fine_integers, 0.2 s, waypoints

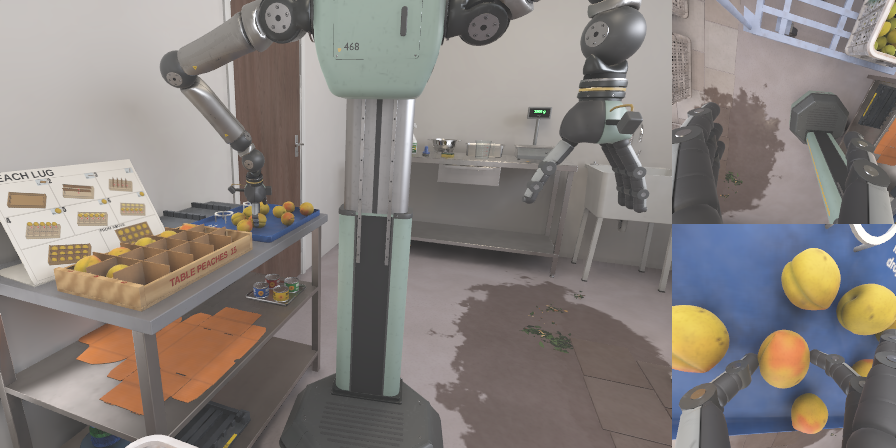R -227 -451 46, -29 -9 -95, -91 -27 31, 52, tips 0 -36 145, 23 98 134, 0 34 146, -23 99 132. L 431 365 303, 0 0 -100, 0 -100 0, 126, tips 0 76 145, 23 -74 147, 0 -74 147, -23 -74 147. Base. Camera 1098 89 421, -95 -17 -27, -18 98 2
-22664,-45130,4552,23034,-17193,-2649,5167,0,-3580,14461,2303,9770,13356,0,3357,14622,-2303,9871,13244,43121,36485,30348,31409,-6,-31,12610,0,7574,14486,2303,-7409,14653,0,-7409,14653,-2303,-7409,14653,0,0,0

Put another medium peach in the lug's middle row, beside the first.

-22616,-45075,4430,23034,-17216,-2661,3667,0,-2180,14161,2303,9070,13856,0,1257,14122,-2303,9271,13744,43178,36418,30352,31406,-7,-14,12610,0,7576,14485,2303,-7410,14652,0,-7410,14652,-2303,-7410,14652,-62,0,3
